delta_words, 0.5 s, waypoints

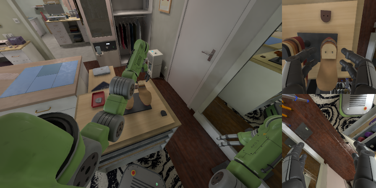R 528 592 145, 0 100 0, -94 0 34, 126, tips 18 -74 147, 18 74 147, -18 74 147, -18 -74 147. L 1 481 604, 0 100 0, 97 0 25, 63, tips 18 39 146, 18 -40 146, -18 -39 147, -18 39 147. Base. Head 20 47. Camera 697, 0 73 68, 100 0 0

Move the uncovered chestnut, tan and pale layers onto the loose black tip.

R right 0 tipaway 0i500500500m500500500r500500500 L down 26 tipaway 0 close 1t500498500i500501500m500502500r500498500 B500500500 E497500
